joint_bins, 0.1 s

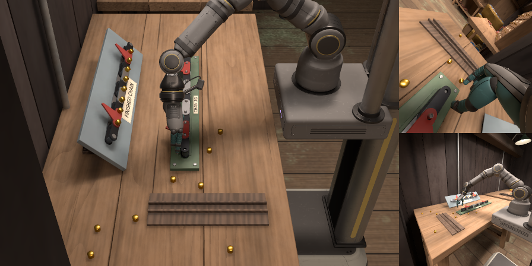R joints 2 44 30 87 21 42 -87, 480 267 70, 1 0 -100, -2 100 0, 28, tips 13 11 105, 12 67 106, 5 37 62. Torso joints 580. Base. Camera 425 1235 984, 0 -74 -67, -100 0 0

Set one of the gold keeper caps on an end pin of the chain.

116 133 122 123 127 118 143 52 128 130 128 128 128 128 128 128 128 128 128 128 128
